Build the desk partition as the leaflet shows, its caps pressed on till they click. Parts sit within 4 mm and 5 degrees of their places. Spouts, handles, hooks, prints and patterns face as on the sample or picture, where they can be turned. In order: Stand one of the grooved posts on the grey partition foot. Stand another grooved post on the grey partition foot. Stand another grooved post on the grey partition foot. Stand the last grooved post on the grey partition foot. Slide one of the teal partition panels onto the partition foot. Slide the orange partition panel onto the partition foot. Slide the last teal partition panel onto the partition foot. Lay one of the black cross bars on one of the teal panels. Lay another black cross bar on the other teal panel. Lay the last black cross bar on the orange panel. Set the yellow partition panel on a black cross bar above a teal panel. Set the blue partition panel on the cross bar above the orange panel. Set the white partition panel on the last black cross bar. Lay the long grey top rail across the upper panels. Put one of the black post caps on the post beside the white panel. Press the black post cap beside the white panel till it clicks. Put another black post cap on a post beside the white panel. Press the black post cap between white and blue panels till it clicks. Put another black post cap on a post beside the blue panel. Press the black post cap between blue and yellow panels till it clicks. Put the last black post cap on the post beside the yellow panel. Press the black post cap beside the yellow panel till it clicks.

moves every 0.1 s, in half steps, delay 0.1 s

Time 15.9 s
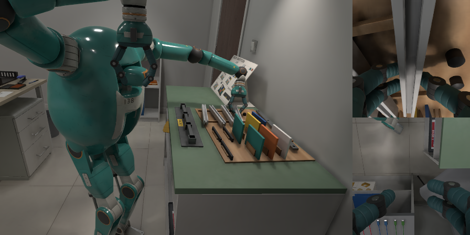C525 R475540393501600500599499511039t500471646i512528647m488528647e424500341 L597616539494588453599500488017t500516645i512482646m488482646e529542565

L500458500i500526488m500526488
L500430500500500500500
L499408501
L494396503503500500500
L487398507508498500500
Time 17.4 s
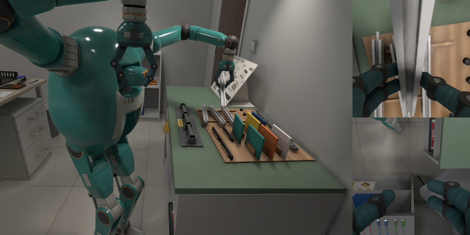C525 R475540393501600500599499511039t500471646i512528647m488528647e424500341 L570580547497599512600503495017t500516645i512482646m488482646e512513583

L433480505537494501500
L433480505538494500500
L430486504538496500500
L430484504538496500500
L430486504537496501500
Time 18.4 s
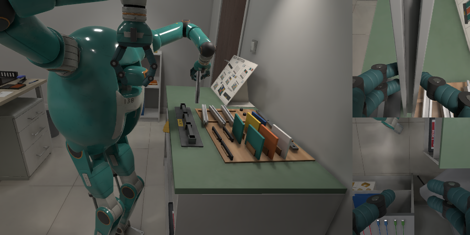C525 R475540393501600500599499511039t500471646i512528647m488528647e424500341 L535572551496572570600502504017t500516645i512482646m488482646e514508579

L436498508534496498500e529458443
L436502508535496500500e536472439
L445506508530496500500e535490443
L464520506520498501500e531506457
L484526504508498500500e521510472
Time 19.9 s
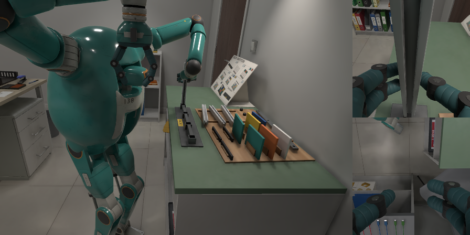C525 R475540393501600500599499511039t500471646i512528647m488528647e424500341 L518578553490548587599503510017t500516645i512482646m488482646e526503560

hold
L500504500
L501510499500498500500
L501512499
L500514500
L500514500
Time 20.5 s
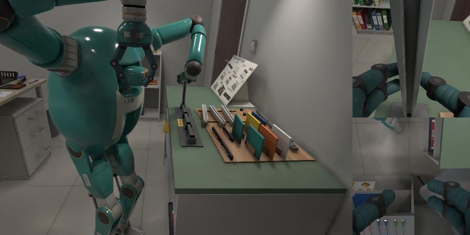C525 R475540393501600500599499511039t500471646i512528647m488528647e424500341 L518579553489548587599503511017t500516645i512482646m488482646e527503560

L500514500
hold
hold
hold
L500506500
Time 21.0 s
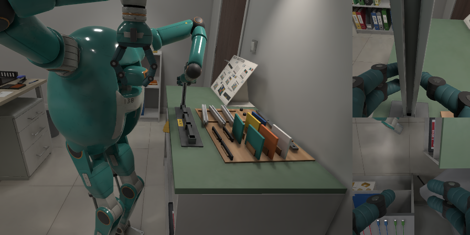C525 R475540393501600500599499511039t500471646i512528647m488528647e424500341 L518582553489548587599503511017t500516645i512482646m488482646e528505559

L500512500
L500516500
L501514501
hold
hold
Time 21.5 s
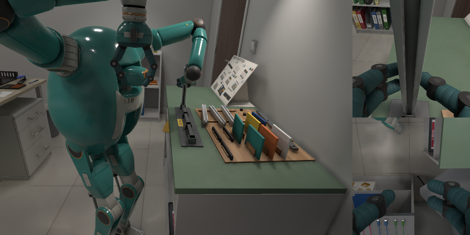C525 R475540393501600500599499511039t500471646i512528647m488528647e424500341 L518585553489548587599503511017t500516645i512482646m488482646e529506558

hold
L500506500
L500512500
L500514500
L500514500
hold
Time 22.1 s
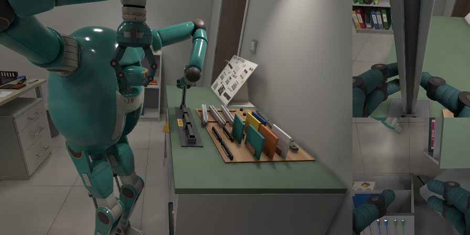C525 R475540393501600500599499511039t500471646i512528647m488528647e424500341 L518586553489547587599503511017t500516645i512482646m488482646e530507557

Lt500469483i500525489m500525489
hold
hold
L500506500
L500502500
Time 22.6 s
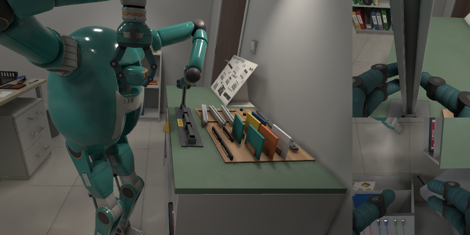C525 R475540393501600500599499511039t500471646i512528647m488528647e424500341 L518586553489547588599503510017t500516645i512482646m488482646e530508557

hold
L500502500
L500502500
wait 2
L500502503
hold
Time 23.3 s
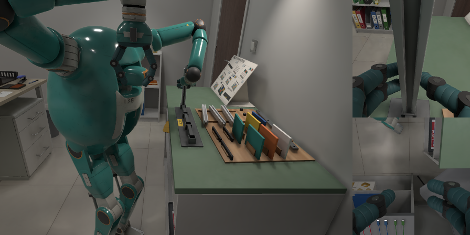C525 R475540393501600500599499511039t500471646i512528647m488528647e424500341 L518586553489548587599503511017t500516645i512482646m488482646e530507557

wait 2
Lt500484493i500513496m500513496
Lt500499500i500501500m500501500
Lt500501500i500499500m500499500
Lt500502500i500498500m500498500
L500500503t500503499i500497499m500497499
L500498500t500508500i500494500m500493500
L501490483t500508500i500494500
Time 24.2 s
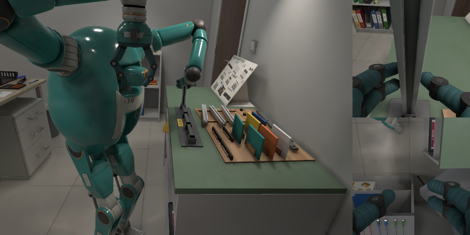C525 R475540393501600500599499511039t500471646i512528647m488528647e424500341 L518586554489548587599503511024t500520645i512479646m488479646e529507558

L506482465499500501500i500496500m500496500
L520480451489500500500m500499500
L533482447479500498500i500501500
L541496465472500496500t500496499i500504499m500504499
L547510486465500494500t500499500i500502500m500502500
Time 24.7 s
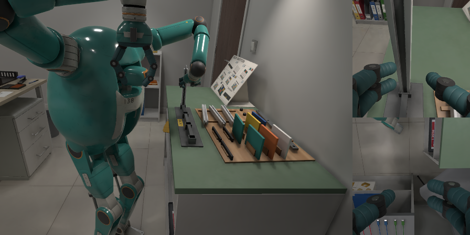C525 R475540393501600500599499511039t500471646i512528647m488528647e424500341 L523582543490557581599503510036t500527645i512474646m488474647e530504555

L550518498462500494500t500495499i500504499m500504499
L548518499461500496500t500502501i500499501m500499501
L547518498461500496500t500501501m500499501
L550518498461502496500
L550518498462502494500
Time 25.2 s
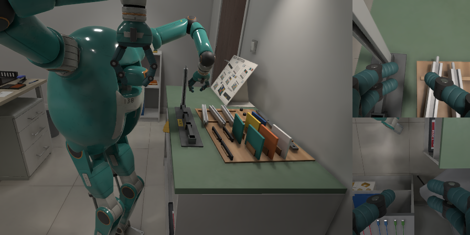C525 R475540393501600500599499511039t500471646i512528647m488528647e424500341 L536587541492582556599502510033t500525645i512476647m488475647e521504569

L548518499462502497500
L548518499462502497500
L547518498462502497500
L548518496460502499500
L552520498460502499500
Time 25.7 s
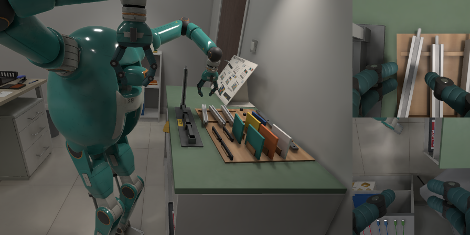C525 R475540393501600500599499511039t500471646i512528647m488528647e424500341 L549593540496597524600503508033t500526645i512476647m488475647e512506580

L555522498460502499500
L557520496460502499500
L558522495461502496500
L557524496461502496500e509508497
L557524496461502496500
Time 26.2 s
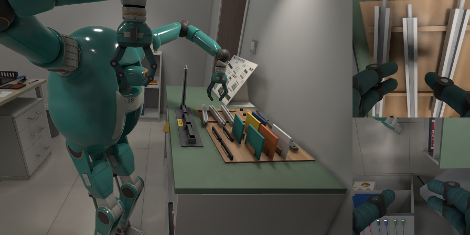C525 R475540393501600500599499511039t500471646i512528647m488528647e424500341 L565598538498599488600503505033t500526645i512476647m488475647e510509584

L558524495461502496500
L555528498463502496500
L551528496466502493500
L535528497476502495500
L518530499487500498500
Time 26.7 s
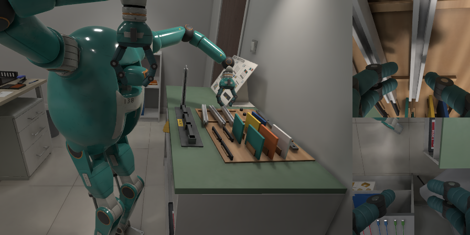C525 R475540393501600500599499511039t500471646i512528647m488528647e424500341 L580605537501590456600500504033t500526645i512476647m488475647e515515580

L506518497494500500500
L500506497
hold
hold
hold
L501512501
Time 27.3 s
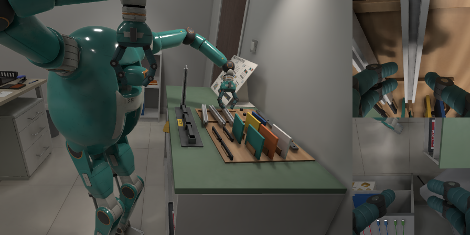C525 R475540393501600500599499511039t500471646i512528647m488528647e424500341 L581609536502588453600500503033t500526645i512476647m488475647e517519579

L501522501
L500526500
L500522500500498500500
L500522500
L500520500t500496500i500505500m500505500
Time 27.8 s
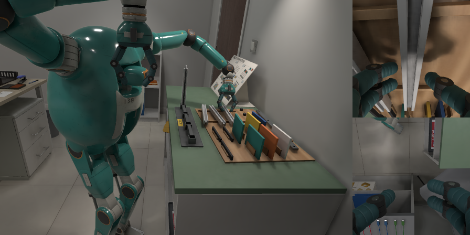C525 R475540393501600500599499511039t500471646i512528647m488528647e424500341 L581614537502588453600500504033t500526645i512476647m488475647e519521578

L500514500t500495500i500506500m500506500
Lt500495500i500506500m500506500
Lt500495500i500506500m500506500
Lt500495500i500506500m500506500
Lt500499500i500502499m500506499
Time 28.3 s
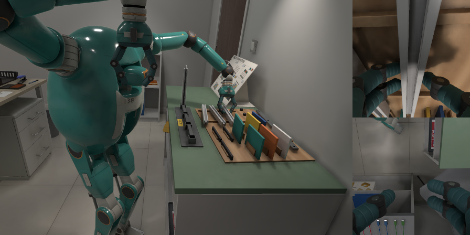C525 R475540393501600500599499511039t500471646i512528647m488528647e424500341 L581616537502588453600500504022t500520646i512481647m488481647e520522578

Lt500488495i500510496m500510496
Lt500476488i500519491m500518491
Lt500467481i500525488m500525487
L500496500t500468482
L500482500
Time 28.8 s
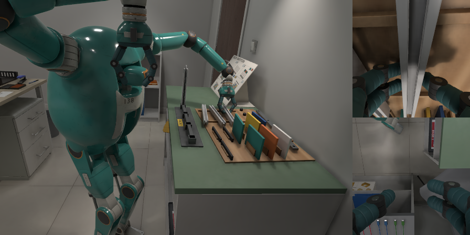C525 R475540393501600500599499511039t500471646i512528647m488528647e424500341 L581616537502588453600500504017t500518645i512484646m488484646e520522578

L500460500i500525488m500525488
L500432500
L499410501
L497396500503500500500e471454516
L495398494508500500500e477458510
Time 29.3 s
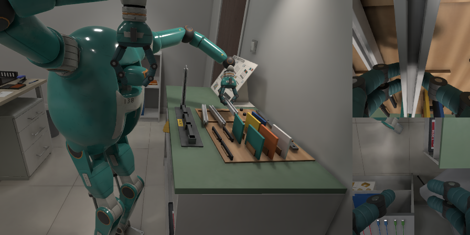C525 R475540393501600500599499511039t500471646i512528647m488528647e424500341 L581600537502588453600500504017t500518645i512484646m488484646e516516580

L488420484520502504500e487466501
L483446475531502504500
L478466471537500504500
L476472471538498503500
L471476472538500503500
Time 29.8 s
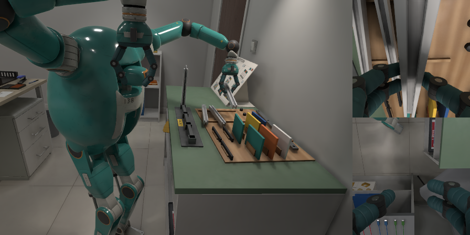C525 R475540393501600500599499511039t500471646i512528647m488528647e424500341 L577584532499597476600502504017t500518645i512484646m488484646e513507580

L467476470538500503500
L464476470537498504500
L460476472537498504500
L454478474537500504500
L449480477538500503500e520470454
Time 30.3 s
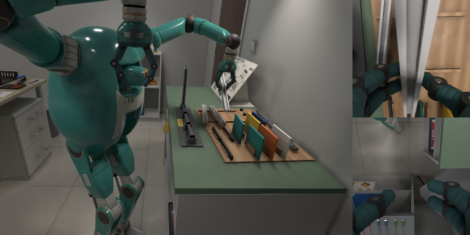C525 R475540393501600500599499511039t500471646i512528647m488528647e424500341 L567578525496599511600503505017t500518644i512484646m488484646e518502572

L443480477538498503500e522472450
L441482478538498503500e522478450
L438486484537500504500e522482447
L437486485535500503500
L432492489538500503500
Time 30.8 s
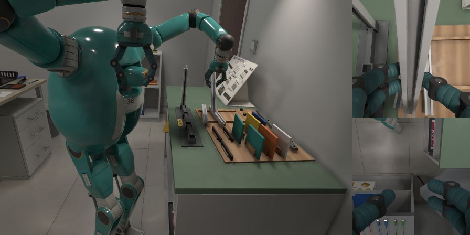C525 R475540393501600500599499511039t500471646i512528647m488528647e424500341 L551573520494589545600504506017t500518644i512484646m488484646e524495559

L434494490538500503500
L434496493537500501500
L432498495537500501500
L432500497538500500500
L434502499537500499500e516500423
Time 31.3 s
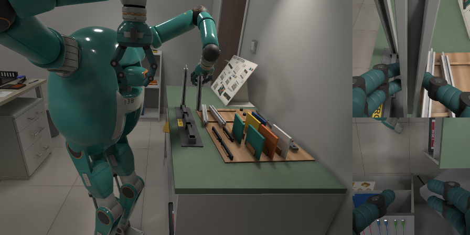C525 R475540393501600500599499511039t500471646i512528647m488528647e424500341 L533571519493568573600502507017t500518644i512484646m488484646e529493542

L439508502533500500500e513506425
L449514501528500501500
L467522500520498501500
L484528501
L496520501
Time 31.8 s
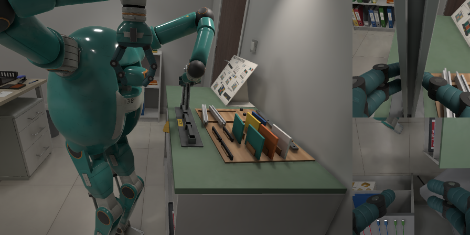C525 R475540393501600500599499511039t500471646i512528647m488528647e424500341 L520574519493547588600500507017t500518644i512484646m488484646e533496524

hold
hold
hold
L501506499500498503500
L504512499501496504500
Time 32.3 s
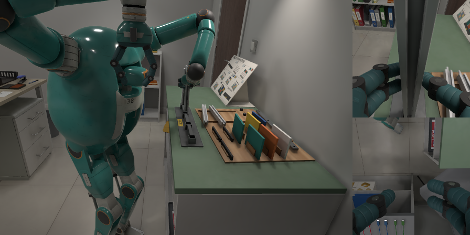C525 R475540393501600500599499511039t500471646i512528647m488528647e424500341 L519576520493548588600501508017t500518644i512484646m488484646e534497523

L503516500
L500518500
L500518500499500501500
L500516500
hold
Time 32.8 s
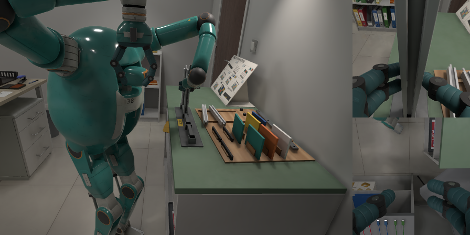C525 R475540393501600500599499511039t500471646i512528647m488528647e424500341 L520581520490547588600503510017t500518644i512484646m488484646e535501522

L500506500
hold
hold
L500508500
L500514500
L500516500
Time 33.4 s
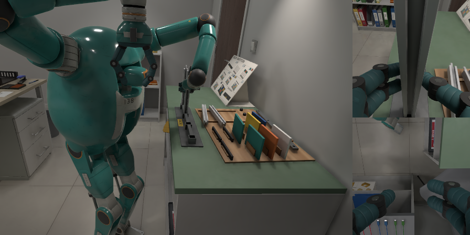C525 R475540393501600500599499511039t500471646i512528647m488528647e424500341 L520582520490547588599503510017t500518644i512484646m488484646e536502522

L500516500
hold
hold
hold
L499508501
L499514501
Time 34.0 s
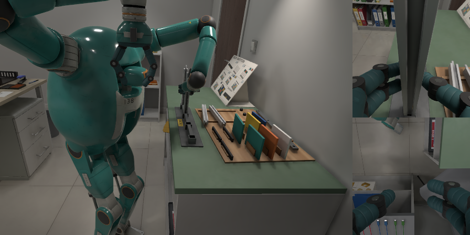C525 R475540393501600500599499511039t500471646i512528647m488528647e424500341 L520584520490547588599503510017t500518644i512484646m488484646e536504521

L500516500
L500514500
L500512500
hold
hold
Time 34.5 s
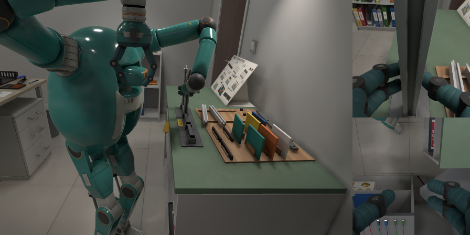C525 R475540393501600500599499511039t500471646i512528647m488528647e424500341 L519586520490547588600503509017t500518644i512484646m488484646e537505520

L500506500
L501502499
hold
L500502500
hold
hold
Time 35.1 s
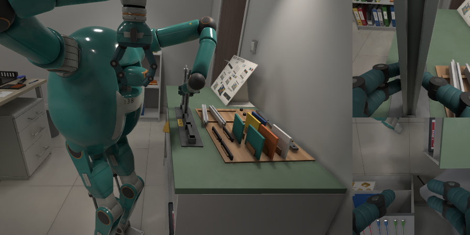C525 R475540393501600500599499511039t500471646i512528647m488528647e424500341 L520586520490547588600503509017t500518644i512484646m488484646e537505520

Lt500484493i500513495m500513495
Lt500501500i500501500m500501500
L500500500t500501500i500499500m500499500
Lt500502500i500498500m500498500
Lt500503500i500496500m500497500
L500500497t500507500i500492500m500492500
L501492483t500507500
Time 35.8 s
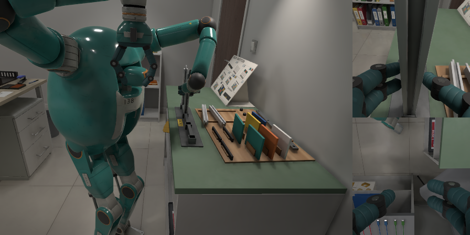C525 R475540393501600500599499511039t500471646i512528647m488528647e424500341 L520586520490548587600503509024t500522645i512480647m488480647e537505520

L504484469t500504501
L516478452493500498500i500498500
L528474444485500498500t500501501i500501500m500501500
L537484460475498499500t500497499i500504499m500504499
L544498483468498497500t500499500i500501500m500501500
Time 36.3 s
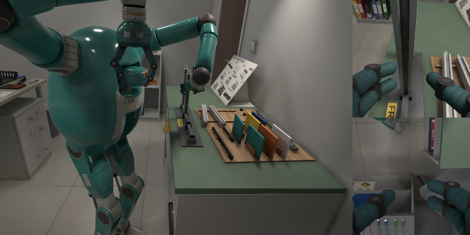C525 R475540393501600500599499511039t500471646i512528647m488528647e424500341 L524581509491554583600503509036t500527646i512475647m488475647e535502517

L550504498465500497500t500498500
L548506502463500496500
L545508507463498496500
L545510513463500496500
L545514519465500497500
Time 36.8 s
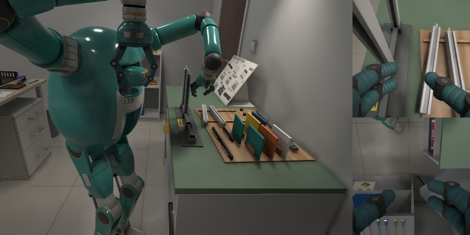C525 R475540393501600500599499511039t500471646i512528647m488528647e424500341 L537583508491579561599503511033t500525646i512476647m488476647e533499534

L542518521463500499500
L540518526463500496500
L539520530463498496500e467508585
L536522532465498497500
L533524535465500497500
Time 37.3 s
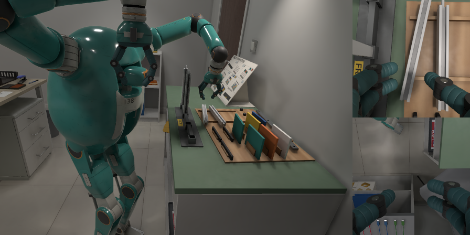C525 R475540393501600500599499511039t500471646i512528647m488528647e424500341 L548588514494595531599503511032t500525646i512476647m488475647e527501557

L531526537463500496500
L528526536463498496500
L524526535465498494500
L523528533465500494500
L523528531465500494500
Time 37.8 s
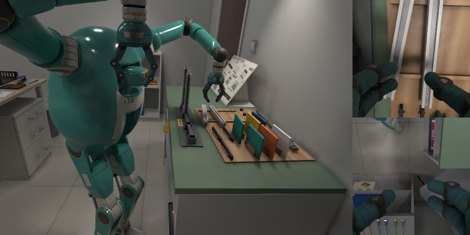C525 R475540393501600500599499511039t500471646i512528647m488528647e424500341 L556595523498600498599502511032t500525646i512476647m488475647e516506577

L522528529462498494500
L519526526462498494500
L517526525465498494500
L516526520468500495500
L515528516470500495500
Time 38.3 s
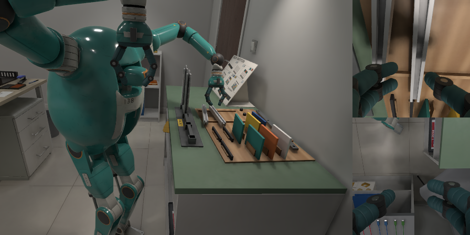C525 R475540393501600500599499511039t500471646i512528647m488528647e424500341 L561602530503594465599501512032t500525646i512476647m488475647e506510587

L511530512479498495500
L505530506489500497500
L501518501
L500506500
hold
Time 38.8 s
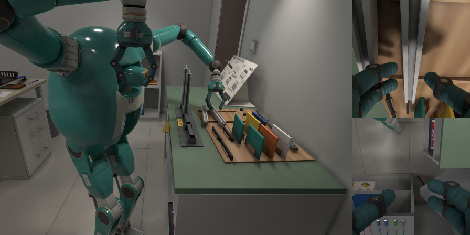C525 R475540393501600500599499511039t500471646i512528647m488528647e424500341 L564608532506588453599499512032t500525646i512476647m488475647e506513588

hold
L500512500499498501500
L501522499
L501524499
L500524500
L500522500
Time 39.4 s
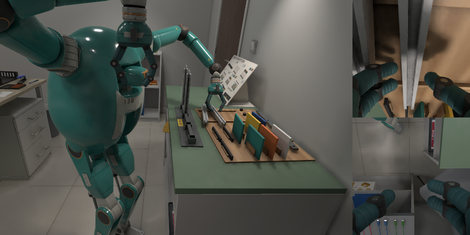C525 R475540393501600500599499511039t500471646i512528647m488528647e424500341 L564613532506588453599500513032t500525646i512476647m488475647e508514587

L501520501t500496500i500504500m500505500
L500512500t500495500i500505500
Lt500495500i500505500m500505500
L500502500t500495500i500505500m500506500
Lt500495500i500505500m500505500
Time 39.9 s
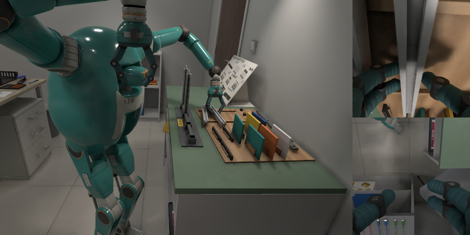C525 R475540393501600500599499511039t500471646i512528647m488528647e424500341 L564616532506588453599500513023t500520646i512480647m488480647e510516586

Lt500499500i500502500m500501500
Lt500488495i500509497m500509496
Lt500476488i500518492m500519492
Lt500468481i500525488m500526488
L500496500
L499480499t500469483i500525489
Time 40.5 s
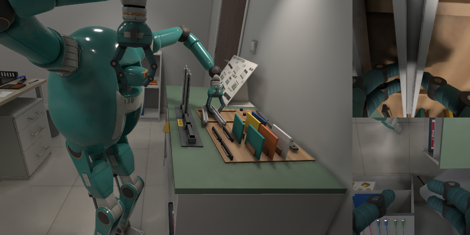C525 R475540393501600500599499511039t500471646i512528647m488528647e424500341 L564616532506588453599500513017t500517644i512483646m488483646e510516586

L500460500
L500432500t500470484m500526488
L499410501
L494396497503500500500
L492398491508500503500
